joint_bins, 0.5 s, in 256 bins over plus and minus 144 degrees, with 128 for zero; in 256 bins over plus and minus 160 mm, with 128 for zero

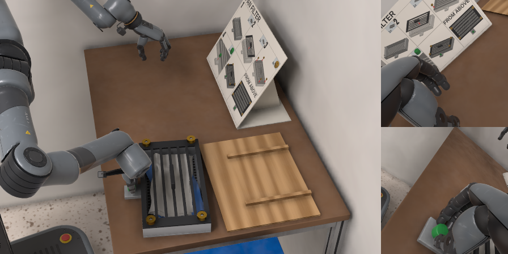R joints -28 83 -11 130 95 -38 -56, 320 -292 40, -1 1 -100, 33 94 1, 14, tips 15 29 123, 25 60 125, 6 58 124, -14 43 56. L joints 66 69 -87 118 40 -48 67, 572 130 156, -1 2 -100, -95 33 2, 46, tips 17 -16 124, 26 -78 125, 6 -78 125, -15 -78 121. Torso joints 758. Base. Camera -22 -1448 1307, 32 68 -66, 90 -43 -1

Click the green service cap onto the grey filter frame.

129 127 127 128 127 128 128 0 128 128 128 128 128 128 128 128 128 128 128 128 128 128 128 128 128 128 128 122 128 128 128 128 128 128 128 128 128 128 128 128 128 128 128 128
